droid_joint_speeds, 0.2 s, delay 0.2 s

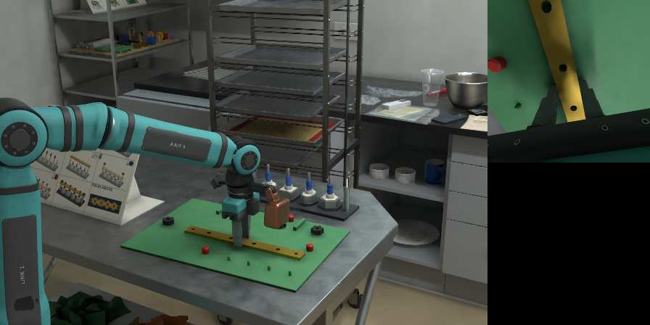R joints 1 0 112 0 68 63, 632 -7 25, -1 0 -100, 89 45 -1, 32. Camera -187 -1311 799, 50 79 -35, 84 -55 -3

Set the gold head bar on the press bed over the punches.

[-0.05, 0.05, -0.42, 0.00, 0.38, 0.10, 1.00]
